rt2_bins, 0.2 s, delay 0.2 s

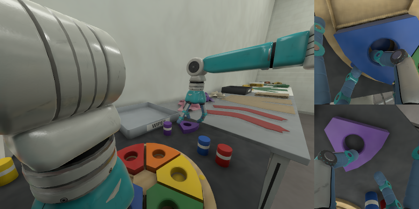R 588 -195 59, 0 -1 -100, -86 -51 1, 37, tips 0 -25 123, 92 0 112, 0 25 123, -92 0 112. L 255 56 33, 2 0 -100, 91 -42 2, 17, tips 0 15 122, 75 0 122, 0 -16 123, -75 0 122. Base. Camera 171 -6 242, 96 -6 -27, -7 -100 0

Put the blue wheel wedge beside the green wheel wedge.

0 128 128 128 128 128 128 180 128 128 128 128 128 128 128 128 128 128 128 128 128 128 128 128 128 128 251 128 128 128 128 128 128 128 128 128 128 128 128 128 128 128
